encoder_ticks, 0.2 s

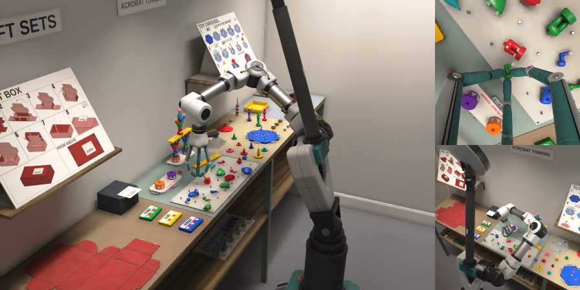R joints 143 21 -116 98 -65 77 135, 568 -4 48, 7 -6 -100, -36 93 -8, 10, tips 0 -11 199, 10 6 199, -10 5 199. Torso joints 127. Camera -229 1682 1002, 35 -84 -40, -92 -39 0
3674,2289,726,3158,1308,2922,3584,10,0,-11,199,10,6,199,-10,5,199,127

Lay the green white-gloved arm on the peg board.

3660,2236,732,3159,1321,2891,3694,0,0,-5,197,3,2,196,-2,0,196,127
